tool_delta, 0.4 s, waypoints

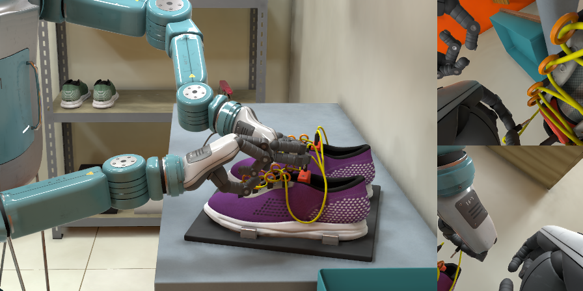R 79 404 1087, 84 51 19, 53 -85 -6, 4, tips 17 33 107, 18 61 108, 6 43 74. L 161 394 1176, 96 23 15, -15 0 99, 0, tips 18 -37 106, 20 -53 108, 6 -45 63. Base. Camera 555, 0 31 95, 100 -1 0

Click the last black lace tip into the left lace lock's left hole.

R500500500500500500501t500500500i500500500m500500500 L509507500501497500501t501489494i501510494m500500500 B500500500
